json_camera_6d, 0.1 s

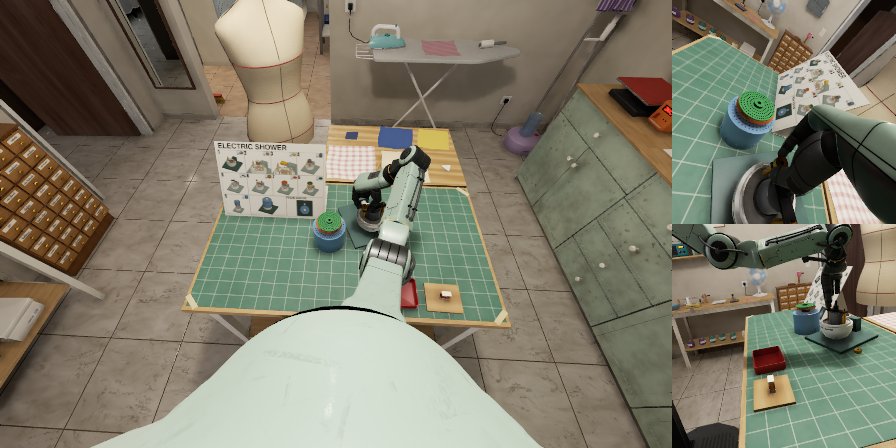R 103 -67 959, 0 59 81, -93 -30 21, 9, tips 21 36 149, 22 73 150, 8 54 76, -14 52 67. Camera 1750, 0 -58 -81
{"arm": {"position": [0.103, -0.067, 0.959], "rotation": [-0.363, 0.753, -0.548, -0.932, -0.296, 0.211], "gripper": 0.009, "thumb": [0.021, 0.036, 0.149], "index": [0.022, 0.073, 0.150], "middle": [0.008, 0.054, 0.076], "ring": [-0.014, 0.052, 0.067]}}

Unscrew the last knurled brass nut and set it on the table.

{"arm": {"position": [0.104, -0.069, 0.958], "rotation": [-0.372, 0.751, -0.546, -0.928, -0.302, 0.216], "gripper": 0.000, "thumb": [0.020, 0.037, 0.148], "index": [0.022, 0.071, 0.150], "middle": [0.008, 0.054, 0.076], "ring": [-0.014, 0.052, 0.067]}}
